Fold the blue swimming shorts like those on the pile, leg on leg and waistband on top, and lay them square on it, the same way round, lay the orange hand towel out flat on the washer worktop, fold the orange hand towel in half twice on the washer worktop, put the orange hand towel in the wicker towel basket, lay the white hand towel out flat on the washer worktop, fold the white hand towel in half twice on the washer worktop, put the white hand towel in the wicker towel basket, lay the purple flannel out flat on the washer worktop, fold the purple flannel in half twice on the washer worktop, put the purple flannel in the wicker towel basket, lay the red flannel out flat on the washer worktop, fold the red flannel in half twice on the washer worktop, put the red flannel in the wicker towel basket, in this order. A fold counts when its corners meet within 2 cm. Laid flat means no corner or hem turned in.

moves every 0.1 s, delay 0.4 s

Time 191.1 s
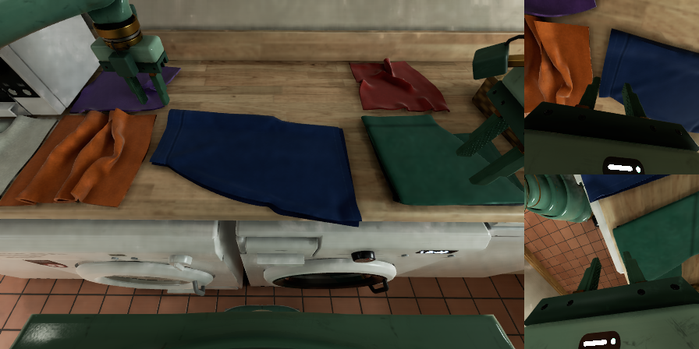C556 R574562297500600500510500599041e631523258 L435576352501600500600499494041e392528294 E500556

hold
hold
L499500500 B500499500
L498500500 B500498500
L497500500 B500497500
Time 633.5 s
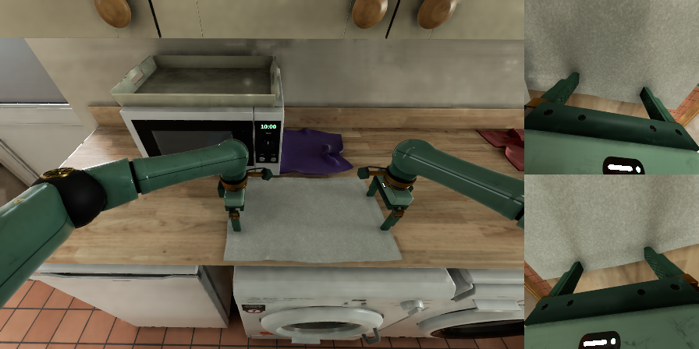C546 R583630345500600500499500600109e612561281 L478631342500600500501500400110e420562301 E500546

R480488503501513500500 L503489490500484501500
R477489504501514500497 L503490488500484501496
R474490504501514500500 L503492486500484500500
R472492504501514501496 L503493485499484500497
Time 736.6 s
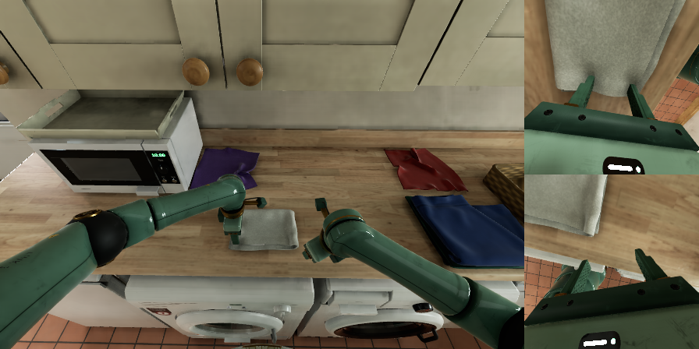C546 R537640320499594534587484546080e596597262 L475661340500600500501500400060e426581293 E500546

L505490503
L508492505500500500512
L510495506
L510496507500500500506
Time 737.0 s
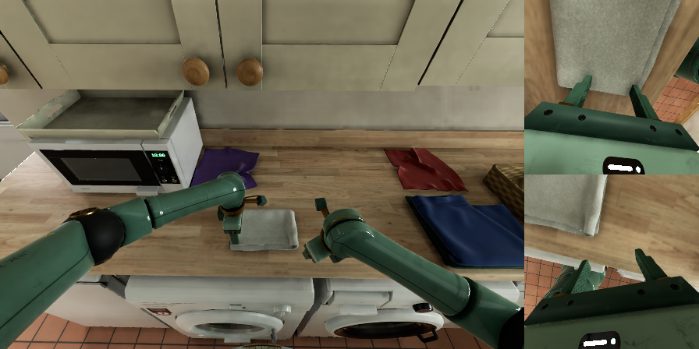C546 R537640320499594534587484546080e597597262 L475657340500600500501500400083e425580294 E500546

L508497506
L507499504
hold
hold
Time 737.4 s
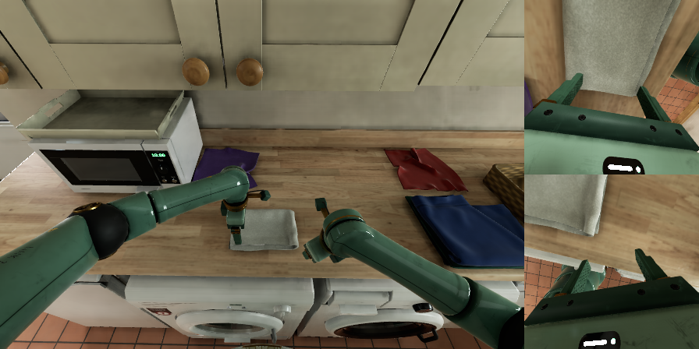C546 R537640320499594534587484546080e596597262 L478655343500600500501500400104e429578295 E500546

L500499500
hold
hold
hold
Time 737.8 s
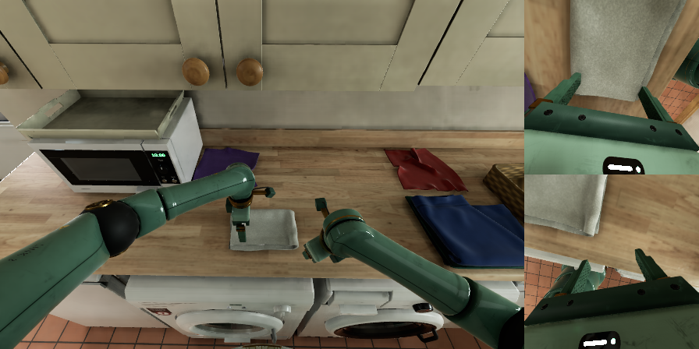C546 R537640320499594534587484546080e596597262 L481654344500600500501500400104e431578296 E500546

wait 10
R501500498502497498500 L501501500500500500497
R503501495504493496503 L502502499500500500493
R505502493505490495500 L503502498
R505503492506487494500 L504502498500500500496
R505503491506486494500 L504503499
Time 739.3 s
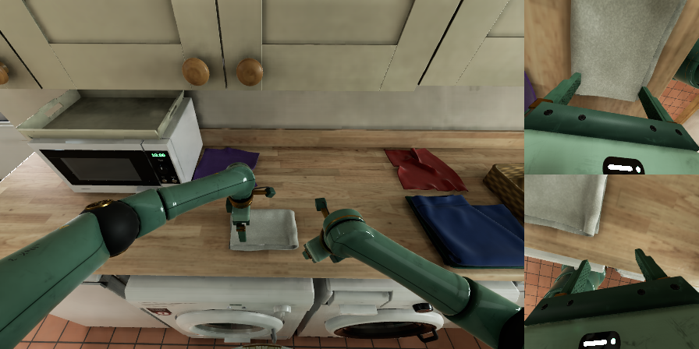C546 R537640320500594534587484546080e596597262 L481654344500600500501500400104e431578296 E500546

R505503491506487494500 L504503499500500500495
R504503491507487494500 L503503499
R503504491507487493503 L503504499
R503504491506487493500 L502504499
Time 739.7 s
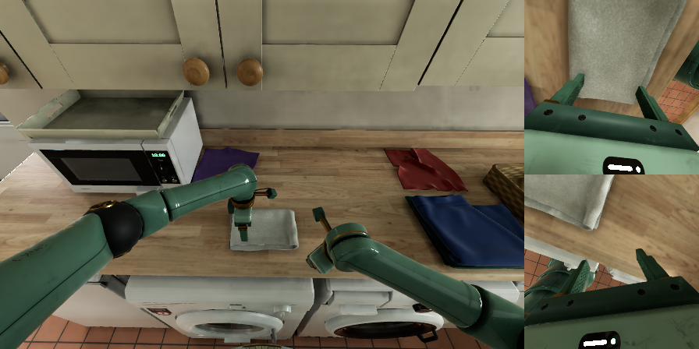C546 R539641317501590543575471559083e601595258 L482656344500600500501500400093e433579296 E500546

R503504491506487493500 L501504499500500500496
R503504490506487492500 L501503499
R502505490506488491500 L502503499
R502506490507488491500 L502504499
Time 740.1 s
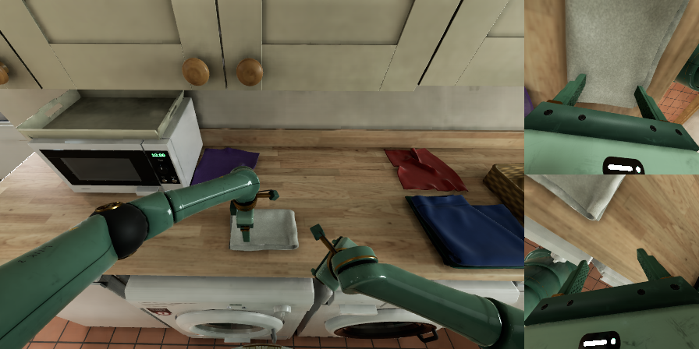C546 R540643313500586551559458569086e606593255 L484657344500600500501500400088e435579295 E500546

R501506490507488492503 L501504499500500500497
R501505490505489493500 L500503500
R501504492504491493500 L500503500501500500497
R500503494504494495500
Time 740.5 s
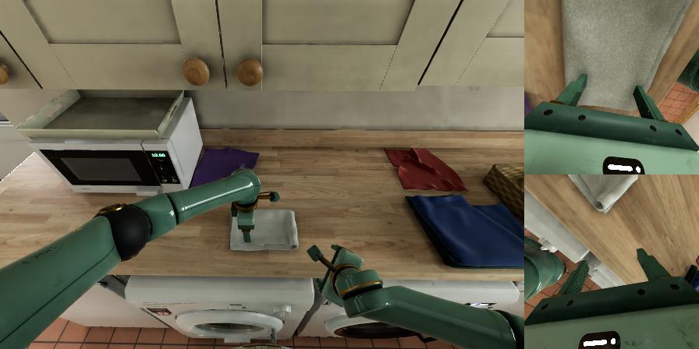C546 R542645309501580560539445574086e608592253 L484659344500600500501500400084e437580295 E500546

R500503496503496497500 L500502500500500500500
R500502498501497498500 L500501500
hold
R500499500500500500500
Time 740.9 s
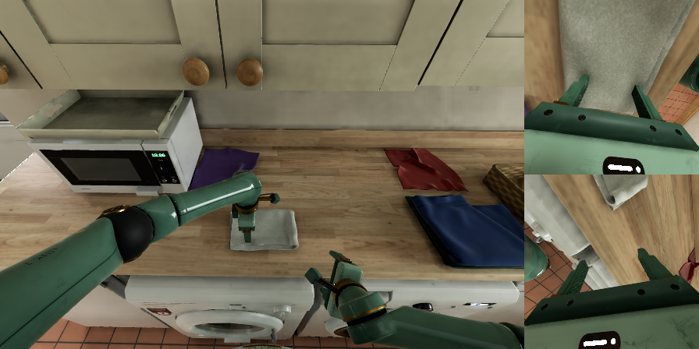C546 R542647306500576565524437574089e610592251 L484660343500600500501500400078e437580295 E500546

L500500500500500500503
hold
hold
L500501499500500500497
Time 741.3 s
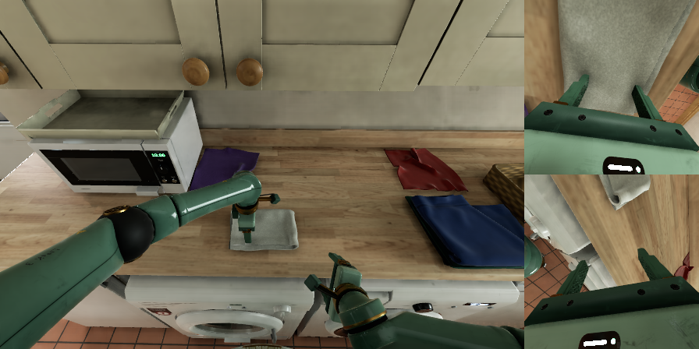C546 R542648305499575566521436574089e610591250 L484661344500600500501500400078e438580294 E500546

hold
hold
hold
hold
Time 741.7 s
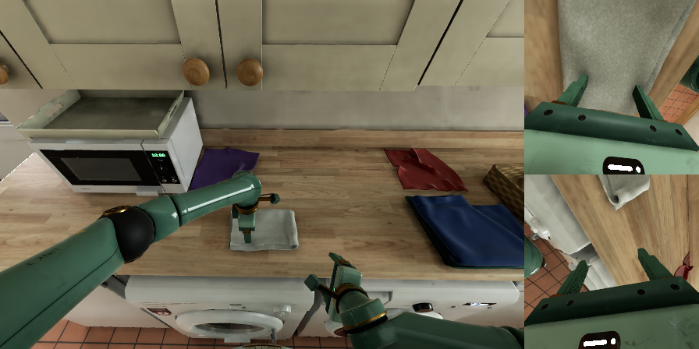C546 R542648305499575566521436574089e610591250 L484661344500600500501500400078e438580295 E500546

L500501498500497500500
L500502496500493500503
L501502494500490500500
L501501493500488500500
L502501492500488500497
L502502492500487500490
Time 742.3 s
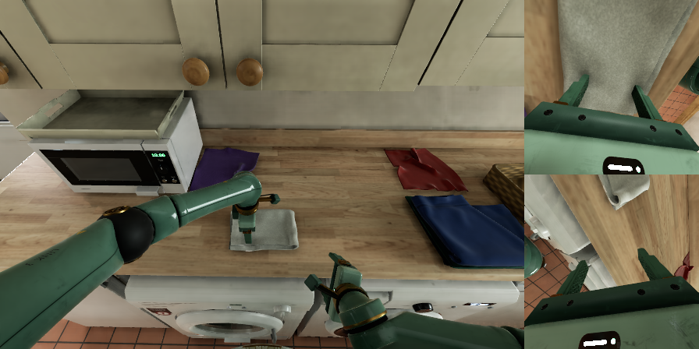C546 R542648305499575566521436574089e610591250 L484661343500600500506500400081e437581294 E500546

L502502492500487500497
L502501492499487500509
L502501492499487500500
L503501492500487500500
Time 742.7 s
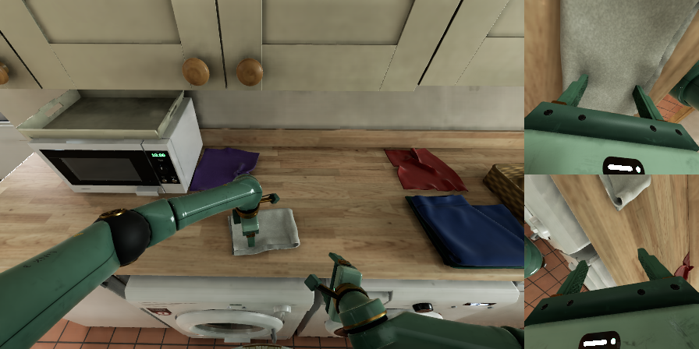C546 R542648305499575566521436574089e610591251 L485661340500600500521500402071e436582294 E500546

L503501492500487500500
L503501492500487500500
L504502492500487500500
L504501492499487500500
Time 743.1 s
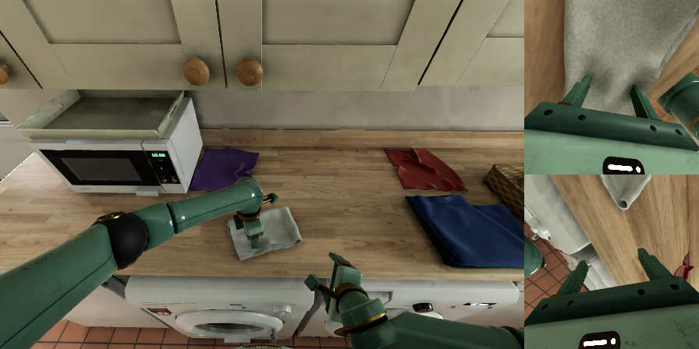C546 R542648305499575566521436574089e610591251 L486661337500600500541500409080e434583293 E500546

L504501492499487500500
L505501493500487500500
L505501493500487500500
L505501493500487500500
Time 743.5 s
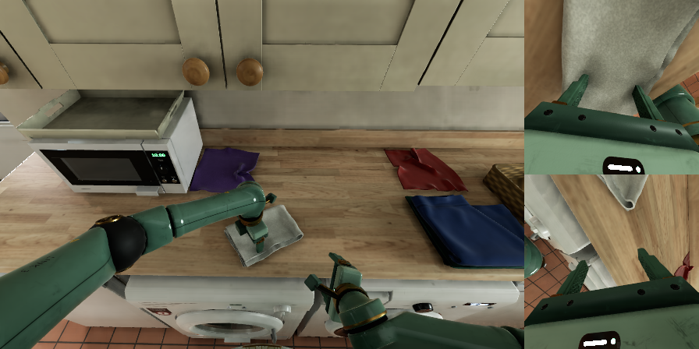C546 R542647305499575566521436574089e610591251 L488661334500600500558500418080e434584292 E500546

L505501494500487500500
L506501494499487500500
L506501494499487500500
L506501494500487500500
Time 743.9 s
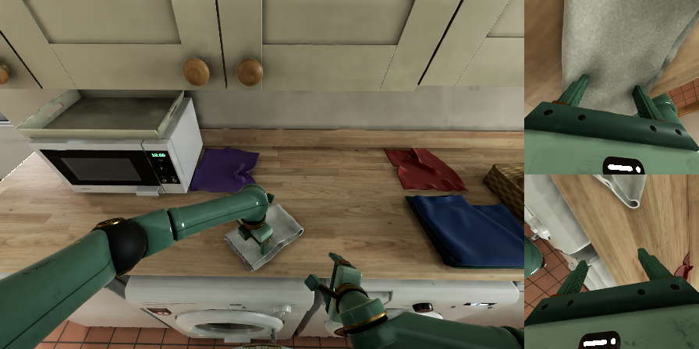C546 R542647305499575566521436574089e610591251 L490661332500600501572501431080e434585291 E500546

L507501494500487500500
L507501495500487500500
L506501495500487500500
L506501495500487500500
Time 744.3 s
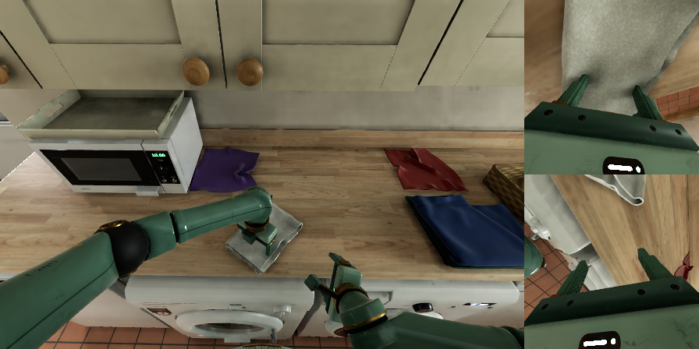C546 R542648305499575566521436574089e610591251 L492661330500600500584500446080e435586290 E500546

L506501496500487500500
L507501496500487499500
L507501496500487499500
L507501496499487500500
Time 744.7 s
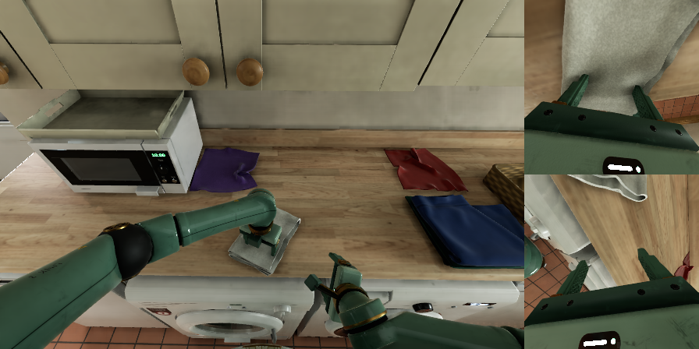C546 R542647305499575566521436574089e610591251 L495661328499600500593501462080e437587290 E500546

L507501496499487500500
L507501495500487500500
L505501492500491500500
L504501488500495500500
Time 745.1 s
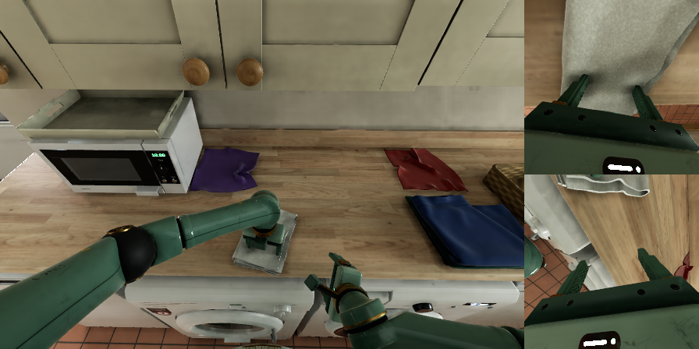C546 R542647305499575566521436574089e610591251 L498661326500600500598500480080e439587289 E500546

L502501483500497500500
L500501480
L499501482
L499501486
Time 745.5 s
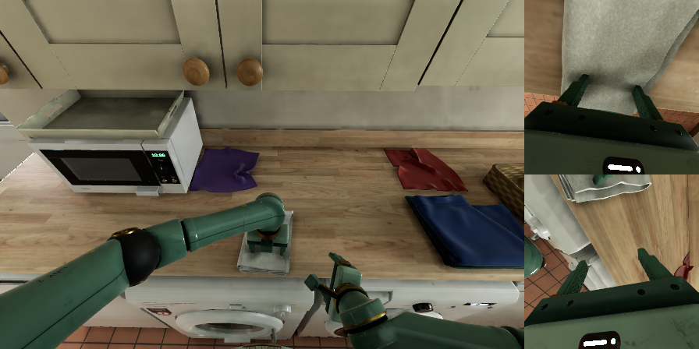C546 R542648305499575566521436574089e610591250 L500661324500600500600500493080e440588288 E500546

hold
hold
L500501498
hold
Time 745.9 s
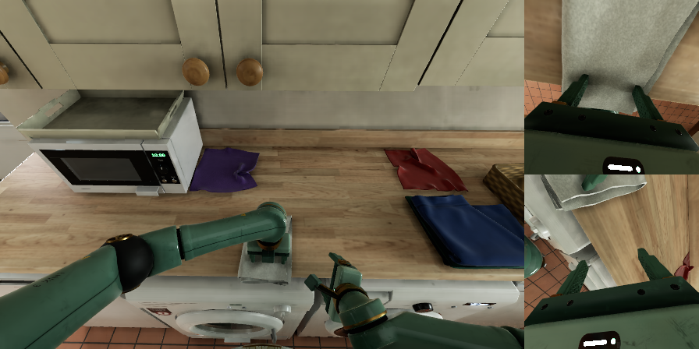C546 R542647305499575566521436574089e610591251 L500661317500600501600500495080e436591286 E500546

R499500499 L500500498
R497502496502498498500 L499492499
R494505493504496497500 L498483500500501500500
R489507491505496496500 L496477500501503500500
R485508490506496495500e487512498 L492474500501505501500
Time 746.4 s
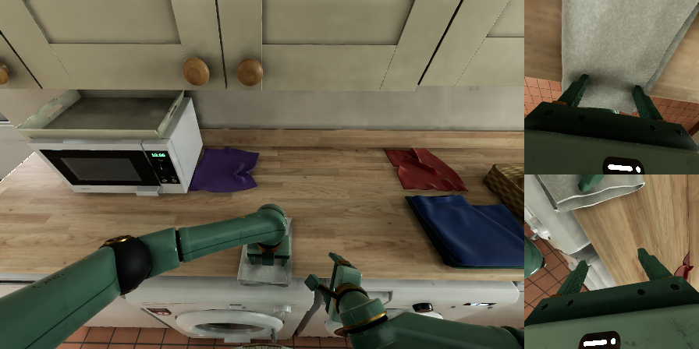C546 R542647305499575566521436574089e610591250 L500661316500600500600500495080e436591286 E500546

R482510490505495495500 L485474500502507501500
R480510492505496496500 L478476500503508501500
R477510493505496496500 L471479498503509500500
R475509494504496496500 L467480498503509500500
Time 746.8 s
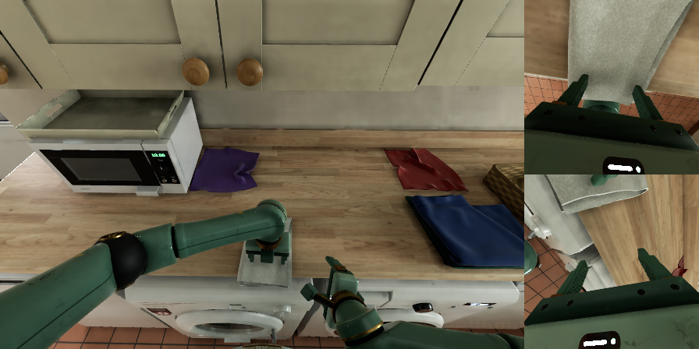C546 R539650302500571570515431571089e606595249 L499654316500600501600500492080e432588288 E500546

R475509495504496496500 L466482498503509501500
R475508498504497496500 L467483499504509501500
R475508499503498498500 L468485499504509501500
R475507500502499499500e476510504 L469485499504509502500
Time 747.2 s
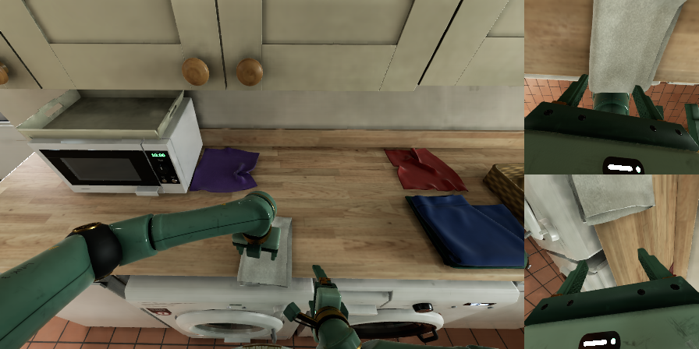C546 R530655299499566575506425566089e597601248 L489644315500600506598501480080e418584289 E500546

R475507501502499500500e476509505 L469486499505510503500
R474507502502500500500e474508504 L468487499505510502500
R473506503 L468488499505510502500
R472505504501500500500 L468489499504509502500
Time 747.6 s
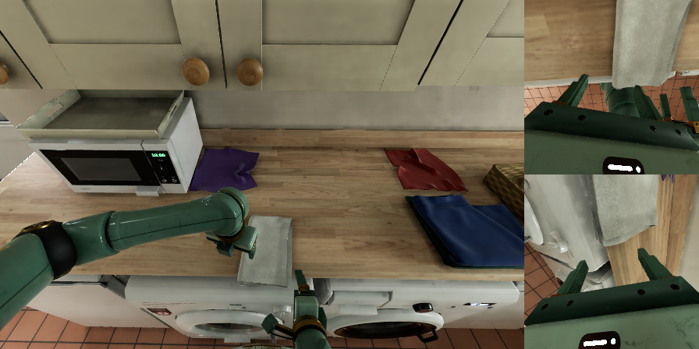C546 R519658298499562579500421562089e587607248 L475637314500599512594504467080e404580286 E500546

R475505504 L471491499504508502500
R478504504501500500500 L475493499503507502500
R483502503 L482495499503505501500
R488501502501499501500 L487497500502504501500
